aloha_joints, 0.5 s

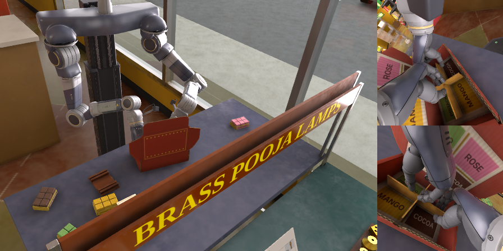R joints -27 10 -17 102 -26 -83 47, 431 3 37, 5 3 -100, 99 -10 5, 17, tips 16 31 124, 23 63 125, 6 63 125, -10 41 66, -22 39 60. L joints 42 49 -75 88 76 -80 -62, 445 82 57, 7 4 -100, 13 99 4, 14, tips 15 -32 124, 23 -61 125, 6 -61 125, -10 -40 66, -21 -39 59. Torso joints 586. Base. Camera 1360 -401 963, -66 45 -60, 51 86 7
[0.732, 0.855, -1.315, 1.543, 1.326, -1.390, -1.080, 0.14, 0.015, -0.032, 0.124, 0.023, -0.061, 0.125, 0.006, -0.061, 0.125, -0.010, -0.040, 0.066, -0.021, -0.039, 0.059, -0.479, 0.178, -0.288, 1.782, -0.448, -1.457, 0.825, 0.18, 0.016, 0.031, 0.124, 0.023, 0.063, 0.125, 0.006, 0.063, 0.125, -0.010, 0.041, 0.066, -0.022, 0.039, 0.060, 0.586, 0.000, 0.000, 0.000]

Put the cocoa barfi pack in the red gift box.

[0.828, 0.918, -1.265, 1.641, 1.393, -1.483, -1.065, 0.53, 0.015, -0.010, 0.124, 0.023, -0.083, 0.125, 0.006, -0.083, 0.125, -0.010, -0.040, 0.066, -0.021, -0.039, 0.059, -0.484, 0.277, -0.283, 1.902, -0.437, -1.669, 0.744, 0.56, 0.015, 0.009, 0.124, 0.023, 0.085, 0.125, 0.006, 0.084, 0.125, -0.010, 0.041, 0.066, -0.021, 0.039, 0.060, 0.586, 0.000, 0.000, 0.000]
